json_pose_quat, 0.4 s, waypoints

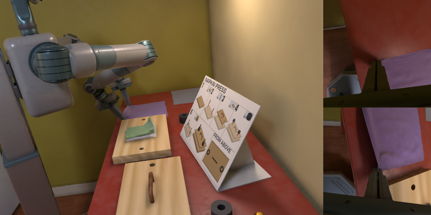R 397 109 25, 48 -9 -87, 59 -70 40, 2. L 529 321 20, 13 -8 -99, 85 -51 15, 2. Base. Camera -67 -1121 565, 47 81 -36, 83 -54 -14
{"right": {"position": [0.397, 0.109, 0.025], "rotation": [0.136, 0.898, 0.361, 0.211], "gripper": 0.002}, "left": {"position": [0.529, 0.321, 0.020], "rotation": [0.067, 0.869, 0.490, 0.036], "gripper": 0.002}, "base": [0.000, 0.000, 0.000]}

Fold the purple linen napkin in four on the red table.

{"right": {"position": [0.396, 0.110, 0.025], "rotation": [0.135, 0.899, 0.361, 0.209], "gripper": 0.000}, "left": {"position": [0.529, 0.320, 0.016], "rotation": [0.025, 0.870, 0.491, 0.013], "gripper": 0.000}}
